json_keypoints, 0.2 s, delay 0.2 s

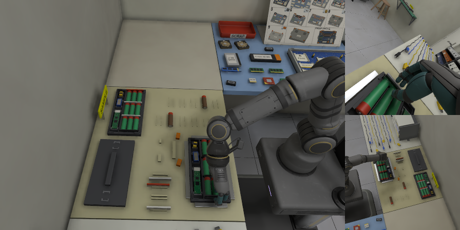R 402 186 837, 2 4 -100, -7 100 4, 16, tips 13 23 105, 20 52 106, 5 52 106. Base. Camera 566 480 1558, -3 -64 -76, -100 0 4
{"arm": {"points": [399.5, 180.3, 956.9, 403.5, 167.9, 836.3, 400.8, 203.5, 837.8], "thumb": [12.9, 23.5, 104.8], "index": [19.9, 51.8, 105.7], "middle": [5.3, 51.7, 105.7]}, "base": [0.0, 0.0, 0.000]}

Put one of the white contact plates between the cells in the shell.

{"arm": {"points": [463.5, 190.4, 981.9, 466.6, 177.2, 861.5, 465.0, 210.8, 862.4], "thumb": [12.8, 25.9, 104.8], "index": [19.9, 51.5, 105.7], "middle": [5.3, 51.8, 105.7]}, "base": [0.2, -0.1, 0.001]}
